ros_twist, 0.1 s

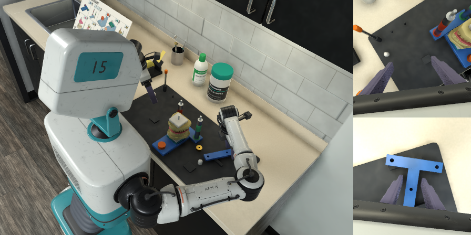R 579 -147 35, 25 -11 -96, -39 -92 0, 50. L 446 269 137, 29 -11 -95, -35 -94 0, 104. Base. Camera -187 -547 1073, 49 49 -73, 76 -64 9

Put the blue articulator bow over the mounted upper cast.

right_twist: {linear: {x: 0.000, y: 0.000, z: 0.000}, angular: {x: 0.03, y: -0.03, z: 0.03}}
right_gripper: {position: 0.010}
left_twist: {linear: {x: 0.000, y: 0.000, z: 0.000}, angular: {x: 0.00, y: 0.00, z: 0.00}}
left_gripper: {position: 0.104}
cmd_vel: {linear: {x: 0.000, y: 0.000}, angular: {z: 0.00}}
